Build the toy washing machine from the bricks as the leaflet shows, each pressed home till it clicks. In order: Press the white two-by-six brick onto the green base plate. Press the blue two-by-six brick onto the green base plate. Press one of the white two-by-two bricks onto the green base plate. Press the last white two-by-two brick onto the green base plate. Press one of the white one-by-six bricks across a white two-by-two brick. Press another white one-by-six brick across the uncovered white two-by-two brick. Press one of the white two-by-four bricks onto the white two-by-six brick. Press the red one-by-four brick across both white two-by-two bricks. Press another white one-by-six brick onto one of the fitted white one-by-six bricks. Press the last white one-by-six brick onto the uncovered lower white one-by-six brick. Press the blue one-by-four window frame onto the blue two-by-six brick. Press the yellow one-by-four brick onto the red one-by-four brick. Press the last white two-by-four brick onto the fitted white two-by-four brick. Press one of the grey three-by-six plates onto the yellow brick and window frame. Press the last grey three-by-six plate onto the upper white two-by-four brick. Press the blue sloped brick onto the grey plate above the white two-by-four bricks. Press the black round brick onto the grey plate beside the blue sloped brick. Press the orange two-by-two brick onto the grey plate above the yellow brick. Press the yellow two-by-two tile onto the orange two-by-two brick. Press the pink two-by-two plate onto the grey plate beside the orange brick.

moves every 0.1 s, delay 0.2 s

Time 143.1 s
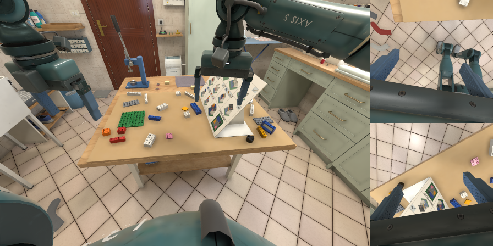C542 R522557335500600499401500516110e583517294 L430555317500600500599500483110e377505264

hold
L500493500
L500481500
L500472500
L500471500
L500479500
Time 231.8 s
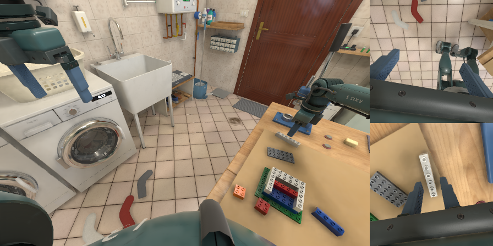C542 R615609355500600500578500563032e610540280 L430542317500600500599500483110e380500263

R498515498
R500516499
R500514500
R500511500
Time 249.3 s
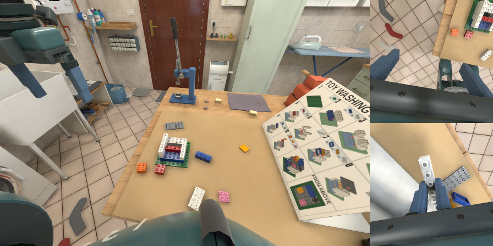C542 R654587311499600500582500443015e632533239 L430542317500600500599500483110e380500263

R486446502500496500500
R480448503500497500500
R473452504500497500500
R466457506499497500500
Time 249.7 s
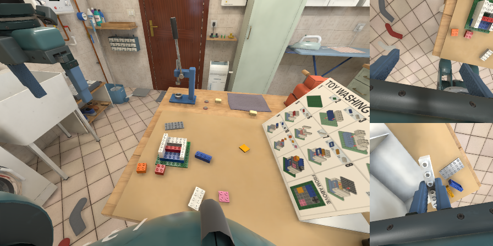C542 R649563312500600500585500447015e631527241 L430542317500600500599500483110e380500263

R460462507500496500500e493481509
R454469508500496500500e492482508
R450476508500497501500e492484509
R447483508500497501500e491483509
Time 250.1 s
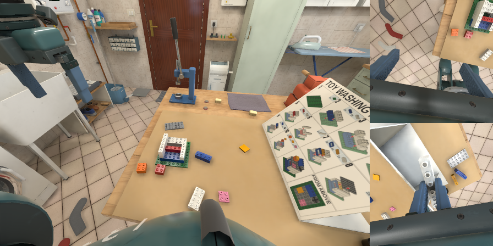C542 R634546314500600500588500452015e628520244 L430542317500600500599500483110e380500263

R446488509500496501500e491484509
R445493509500497500500e490486512
R444497509500497500500e489488515
R444499509500496501500e488489517
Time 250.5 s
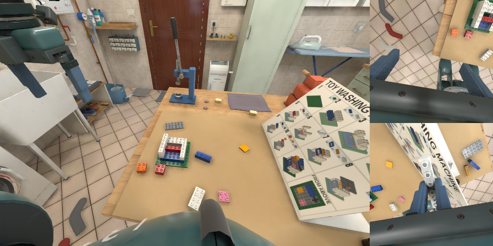C542 R612539318500600499590500456015e624513248 L430542317500600500599500483110e380500263

R444499509500496501500e486488519
R444500509500497501500e483487521
R444500509500497500500
R444500509500497500500
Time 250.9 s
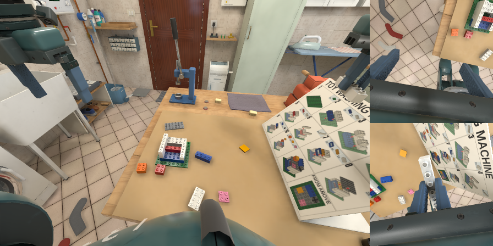C542 R588539321500600499592500460015e619508255 L430542317500600500599500483110e380500263

R444500509500496501500
R444500509500496501500
R444500509500497501500
R444500509500497500500e467488523
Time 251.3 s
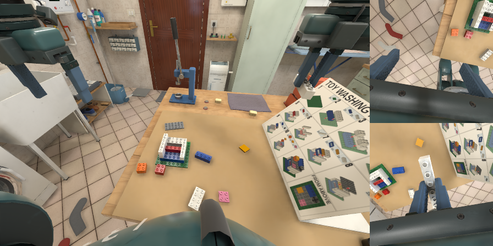C542 R565539325500600499594500465015e610502265 L430542317500600500599500483110e380500263

R444501509501497500500e464488522
R444503508501496500500e463492522
R445507509500496501500e462497522
R446513509500497501500
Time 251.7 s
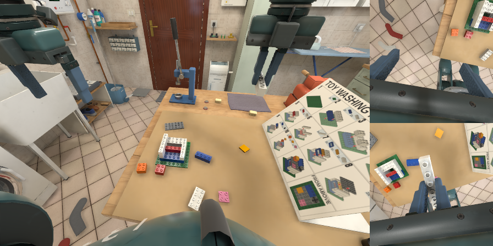C542 R541539329500600499595499469015e596498276 L430542317500600500599500483110e380500263

R448519508500497501500
R451525508500497500500
R456532507500497500500
R462539506501497500500
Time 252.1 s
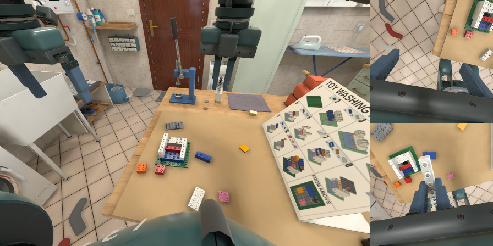C542 R518545332500600499597500474015e579498285 L430542317500600500599500483110e380500263

R468545506501496501500
R475549505500496501500
R481552504500497500500
R487554502500497500500
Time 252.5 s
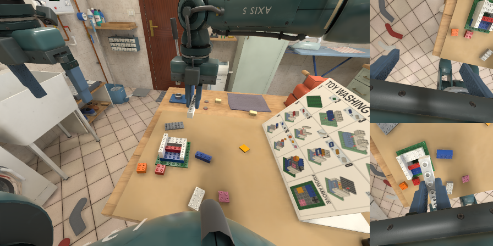C542 R503563334500600499598500479015e567504292 L430542317500600500599500483110e380500263

R492556501500497500500
R496557500500496500500
R499555500501496500500
R500546500
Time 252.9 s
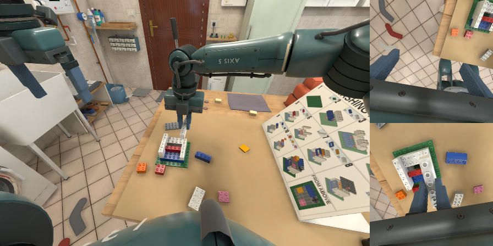C542 R498586335500600499599499484015e562515298 L430542317500600500599500483110e380500263

R500535500500498500500
R500520500
hold
hold
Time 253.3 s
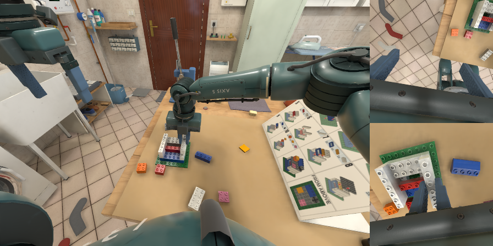C542 R497604335500600499599499488015e561525301 L430542317500600500599500483110e380500263

hold
R498500500
R497502499
R497504499
R499505500
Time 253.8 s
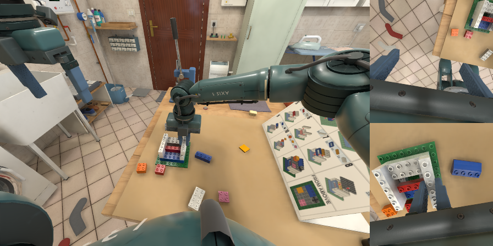C542 R497604335500600499599499488015e560526301 L430542317500600500599500483110e380500263

R500504500
R500504500
R500507500
R500510500
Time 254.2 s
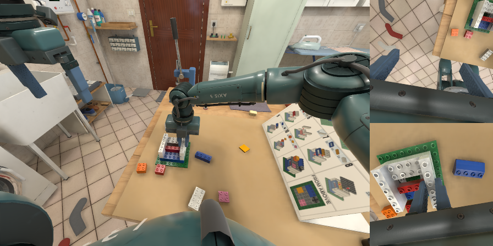C542 R497606335500600499599499488015e559527301 L430542317500600500599500483110e380500263

hold
R500509500
hold
hold
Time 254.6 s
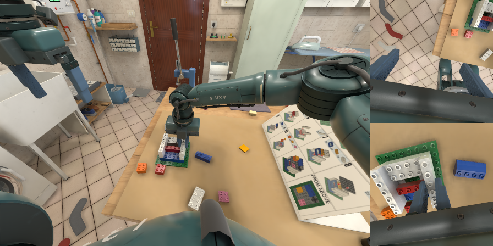C542 R497608335500600499599500488015e559528302 L430542317500600500599500483110e380500263

R500511500
R500513500
R500506500
R500500500500500500510
R500498500500500500508
hold
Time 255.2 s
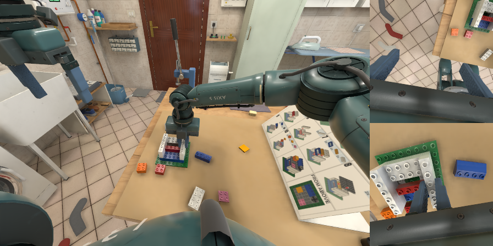C541 R497608335500600499599500488015e559528302 L430542317500600500599500483110e380500263

hold
R501497500
R502487500
R506475500500499500509
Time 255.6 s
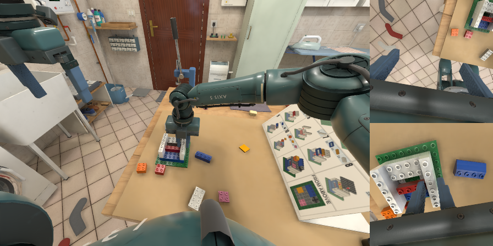C542 R497607335500600499599500488023e559528301 L430542317500600500599500483110e380500263

R520468500
R536467501500498500500
R546470502500497501500
R549474501500497500500
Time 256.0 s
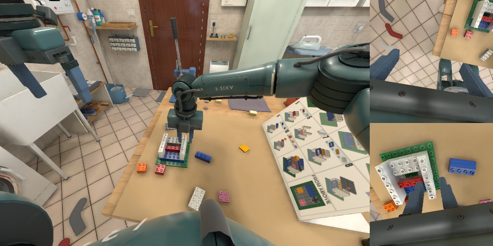C542 R500598335501600500599499489032e564522300 L430542317500600500599500483110e380500263

R550476501500497500500
R549477501500497500500
R543482501500497500500
R533487501500498499500
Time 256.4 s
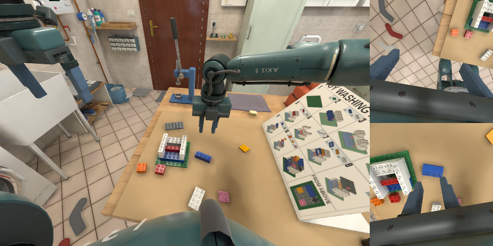C542 R520587336500600500600500493032e582516294 L430542317500600500599500483110e380500263

R518493501500499499500
hold
hold
hold
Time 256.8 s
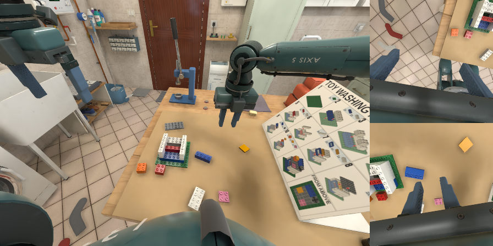C542 R534581336500600500600500496032e592514288 L430542317500600500599500483110e380500263

R500500500
B500500499
B498502491
B493504476
B488507458
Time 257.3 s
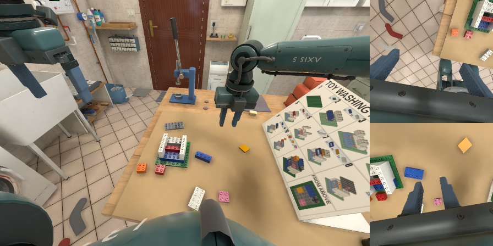C542 R535580336500600500600500496032e592514288 L430542317500600500599500483110e380500263

B485510443
B483512434
B482513431
B482512434
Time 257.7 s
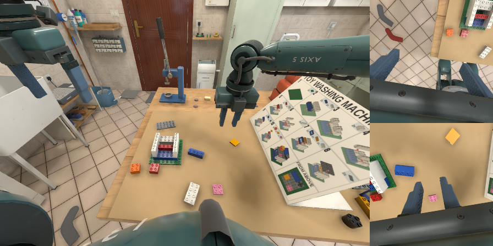C542 R534580336500600500600500496032e592514288 L430542317500600500599500483110e380500263

B484510441
B488508453
B492505469
hold
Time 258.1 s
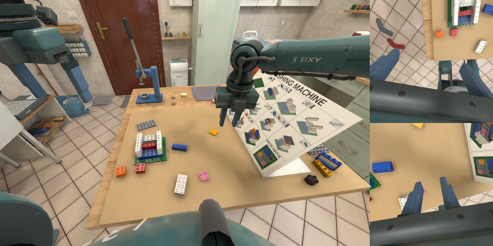C542 R535580336500600500600500496032e592514288 L430542317500600500599500483110e380500263

hold
hold
hold
hold
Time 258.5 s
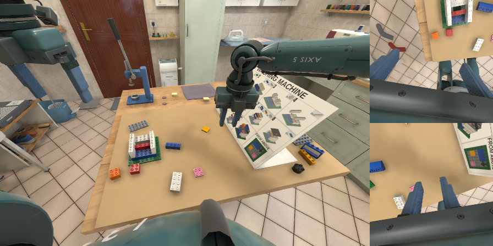C542 R534580336500600500600500496032e592514288 L430542317500600500599500483110e380500263

hold
R501487500500499500495
R503473500500497500500
R507460500500495500500
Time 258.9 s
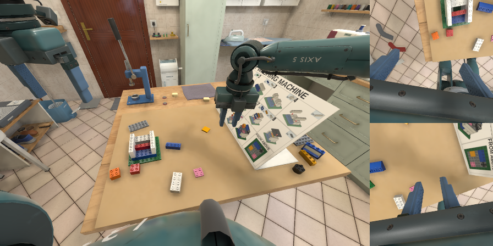C542 R535580336500600500600500496031e592514288 L430542317500600500599500483110e380500263

R513454499500494500500
R521453499500494500500
R529456499500494500500
R537462500500494500500
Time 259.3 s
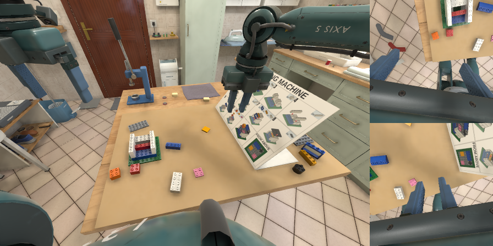C542 R538563336500600500600500503027e593509285 L430542317500600500599500483110e380500263

R543469500500495499500
R548477499499495499500
R550482499500494500500e519499482
R552488499500494500500
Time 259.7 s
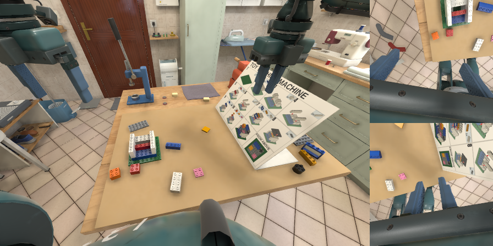C542 R555548336500600500599500511027e600506278 L430542317500600500599500483110e380500263

R553493499500494499500
R554497500500494499500
R554500500500494500500
R554504500500494500500
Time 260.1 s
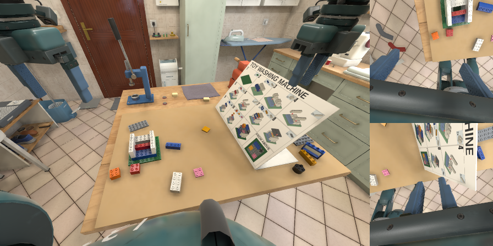C542 R577543336500600500598500520027e608507271 L430542317500600500599500483110e380500263

R553507499499494499500
R552512499500494499500
R550518499500494499500e511509491
R547525500500494500500
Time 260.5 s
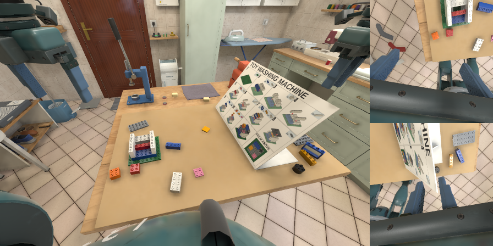C542 R599545336500600500596500529027e615511266 L430542317500600500599500483110e380500263

R543530500500494500500
R538537500500494499500
R533542500500494499500
R525546500500494500500
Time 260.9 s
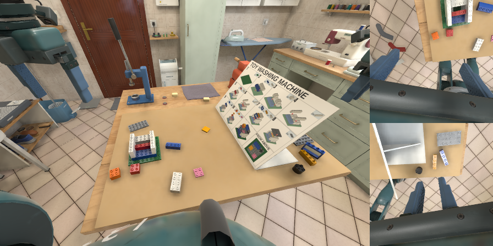C542 R619556335499600500593501537027e619517262 L430542317500600500599500483110e380500263

R519549500500494500500
R513552500501495499500
R509553500501495499500
R505553500500494500500
